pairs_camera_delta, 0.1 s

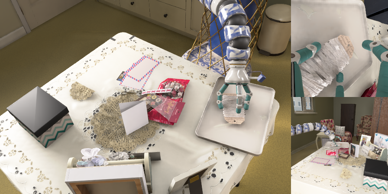R 349 38 1047, -1 99 12, -93 4 -37, 95, tips 0 -51 148, 51 30 147, -48 29 147. Camera 870, -9 -67 -74

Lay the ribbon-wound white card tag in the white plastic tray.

position x=+1 y=+2 z=+2 rotation rx=-0.1 ry=+0.0 rz=+0.0 grip=-15 thumb thumb_x=+0 thumb_y=+4 thumb_z=+0 index index_x=+0 index_y=+0 index_z=+0 middle middle_x=+4 middle_y=-5 middle_z=+0
